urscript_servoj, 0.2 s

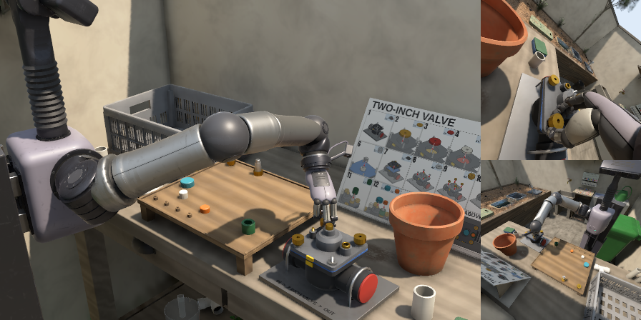R joints 124 37 39 77 101 99 -39, 516 -319 120, 0 0 -100, -45 -89 0, 19, tips 11 23 104, 20 54 105, 5 54 105, -8 34 50. Torso joints 774. Base. Camera -179 -1133 768, 47 78 -42, 85 -53 -4
servoj([2.1581, 0.6371, 0.6761, 1.3442, 1.7606, 1.7320, -0.6769])
rq_move(196)
set_thumb([0.011, 0.023, 0.104])
set_index([0.020, 0.054, 0.105])
set_middle([0.005, 0.054, 0.105])
set_ring([-0.008, 0.034, 0.050])
set_torso([0.774])
set_base([0.000, 0.000, 0.0000])

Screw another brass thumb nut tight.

servoj([2.1376, 0.6187, 0.6814, 1.2957, 1.7979, 1.7591, -0.6369])
rq_move(191)
set_thumb([0.011, 0.021, 0.104])
set_index([0.020, 0.055, 0.105])
set_middle([0.005, 0.056, 0.105])
set_ring([-0.008, 0.034, 0.051])
set_base([0.000, 0.000, -0.0002])
